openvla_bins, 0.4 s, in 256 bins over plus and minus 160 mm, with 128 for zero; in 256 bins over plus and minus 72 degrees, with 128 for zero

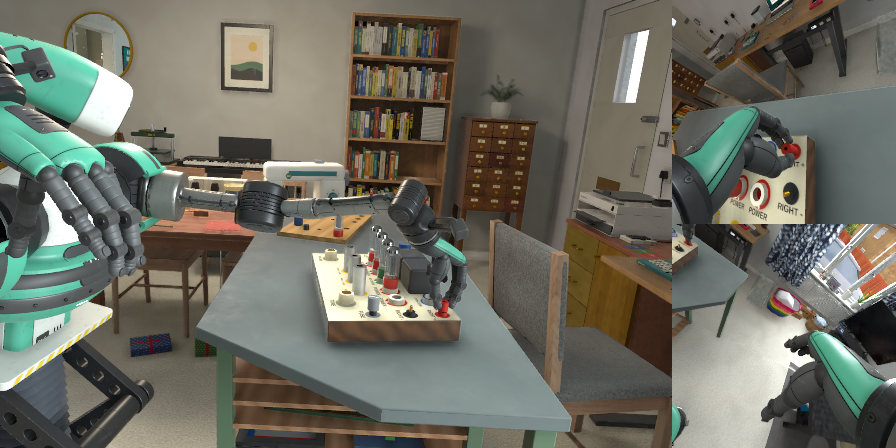R -243 25 460, -4 97 24, 99 8 -13, 96, tips 15 -12 123, 21 106 124, 4 106 125, -13 107 122, -28 104 102. L 204 146 937, -6 97 23, -81 9 -58, 12, tips 14 -32 124, 24 -59 125, 6 -59 124, -9 -40 66, -21 -39 59. Base. Camera 433, 5 -97 -24

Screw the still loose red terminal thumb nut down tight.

128 128 128 128 128 128 255 128 128 128 128 128 128 128 128 128 128 128 128 128 128 128 128 128 128 126 163 137 0 129 121 125 127 131 127 128 131 126 128 128 126 129 128 125 128 128 128
